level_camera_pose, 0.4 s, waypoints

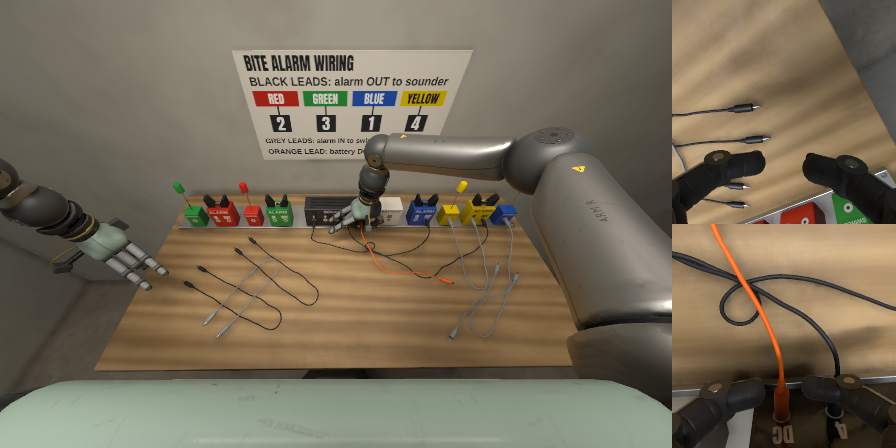R 86 610 462, -6 100 5, -100 -5 -5, 24, tips 0 -22 129, 23 102 129, 0 20 131, -23 102 129. L -518 535 297, 13 99 8, -77 5 64, 24, tips 0 22 129, 23 -101 131, 0 -20 131, -23 -102 130. Base. Head 0 52. Camera 662, 0 79 62, 100 0 0
R522652366494600505400495495024t500500500i500500500m500500500r500500500 L370634324513599508423505564024t500500500i500500500m500500500r500500500 B500500500 E500500

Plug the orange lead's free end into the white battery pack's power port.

R521644350494600505400494495024 Li500497497r500499499 E499500
